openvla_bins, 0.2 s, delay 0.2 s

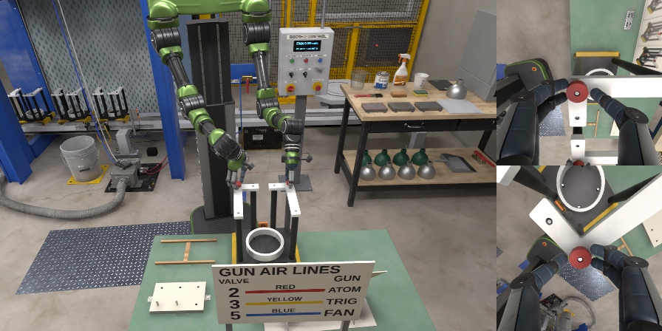R -44 75 1451, 2 83 56, -53 49 -69, 33, tips 0 -26 145, 12 24 146, -12 24 147. L 180 69 1453, 2 83 56, -6 56 -83, 32, tips 0 25 145, 12 -24 146, -12 -24 146. Base. Camera 1221, -2 -83 -56

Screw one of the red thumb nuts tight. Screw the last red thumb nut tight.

128 128 128 129 145 140 47 128 130 127 128 129 128 128 128 128 128 128 128 128 145 139 51 128 126 128 128 128 128 128 128 128 128 128 128
